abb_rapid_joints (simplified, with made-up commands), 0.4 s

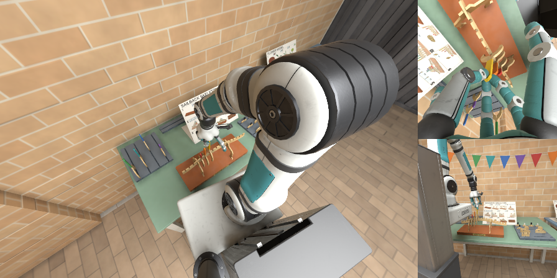R joints 0 -4 142 -7 37 -100, 392 -17 272, 8 -7 -99, -26 96 -9, 2, tips 0 -10 147, 89 -29 145, 5 7 147, -6 6 146, -89 -29 145. Torso joints 759. Base. Camera 6 157 913, 51 -23 -83, -41 -91 0
MoveAbsJ [-0.1,-3.8,142.5,-6.9,37.1,-99.6], v10, fine, tool0;
g_MoveTo 2.5;
Set_thumb [0.0,-10.2,147.3];
Set_index [89.5,-29.0,144.7];
Set_middle [5.5,7.1,146.9];
Set_ring [-6.3,5.7,146.2];
Set_little [-89.5,-29.2,144.6];
Set_torso [758.7];
Set_base [0.0,0.0,0.0];

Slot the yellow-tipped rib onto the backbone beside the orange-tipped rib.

MoveAbsJ [-0.1,-2.3,142.9,-7.2,35.1,-99.2], v30, fine, tool0;
g_MoveTo 0.0;
Set_thumb [-1.0,5.8,137.3];
Set_index [89.4,-28.9,144.7];
Set_middle [-0.5,-1.9,139.9];
Set_ring [4.1,-9.3,133.9];
Set_little [-89.3,-29.0,144.7];
Set_base [0.1,0.0,0.0];
